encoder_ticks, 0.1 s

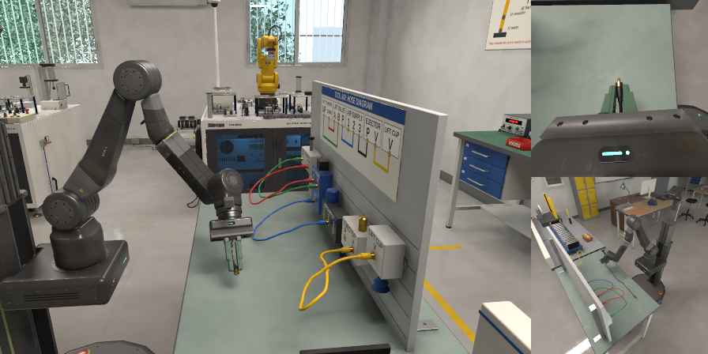R joints 8 40 101 -61 44 122, 539 -240 63, 9 -63 -77, -99 -14 0, 12. Torso joints 394. Base. Camera 542 -1083 570, 9 95 -31, 100 -9 0
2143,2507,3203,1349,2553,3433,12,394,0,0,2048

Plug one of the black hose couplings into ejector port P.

2165,2477,3207,1305,2443,3302,0,394,0,0,2048
